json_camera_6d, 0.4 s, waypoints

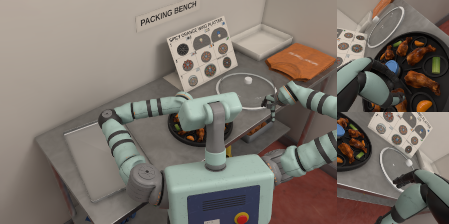R 426 2 1325, 1 75 66, -17 -65 74, 81, tips 13 -10 103, 18 89 104, 3 90 105. L 114 53 1384, -1 77 64, -53 53 -66, 19, tips 12 -23 104, 18 -56 105, 4 -55 105. Base. Camera 1024, -1 -75 -66
{"right": {"position": [0.426, 0.002, 1.325], "rotation": [-0.986, 0.120, -0.119, -0.168, -0.648, 0.743], "gripper": 0.081, "thumb": [0.013, -0.010, 0.103], "index": [0.018, 0.089, 0.104], "middle": [0.003, 0.090, 0.105]}, "left": {"position": [0.114, 0.053, 1.384], "rotation": [0.847, 0.346, -0.404, -0.532, 0.535, -0.657], "gripper": 0.019, "thumb": [0.012, -0.023, 0.104], "index": [0.018, -0.056, 0.105], "middle": [0.004, -0.055, 0.105]}, "base": [0.000, 0.000, 0.000]}

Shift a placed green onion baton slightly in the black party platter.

{"right": {"position": [0.427, 0.002, 1.325], "rotation": [-0.985, 0.122, -0.120, -0.171, -0.649, 0.741], "gripper": 0.081, "thumb": [0.013, -0.010, 0.103], "index": [0.018, 0.089, 0.104], "middle": [0.003, 0.090, 0.105]}, "left": {"position": [0.181, 0.082, 1.366], "rotation": [0.998, -0.051, 0.039, 0.062, 0.628, -0.776], "gripper": 0.019, "thumb": [0.013, -0.024, 0.104], "index": [0.018, -0.056, 0.105], "middle": [0.004, -0.056, 0.105]}, "base": [0.000, 0.001, 0.000]}
